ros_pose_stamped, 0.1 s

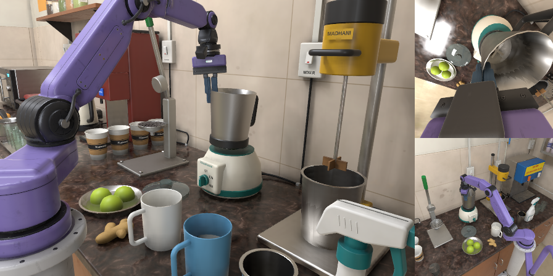R 526 -255 1107, 0 -9 -100, 0 -100 9, 8. Camera -382 -278 1236, 96 4 -27, 4 -100 1
pose: {position: {x: 0.5260, y: -0.2547, z: 1.1074}, orientation: {x: 0.999, y: -0.002, z: 0.000, w: 0.044}}
gripper: {position: 0.0077}

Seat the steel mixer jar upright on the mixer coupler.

pose: {position: {x: 0.5289, y: -0.2549, z: 1.1090}, orientation: {x: 0.999, y: 0.001, z: 0.001, w: 0.051}}
gripper: {position: 0.0000}
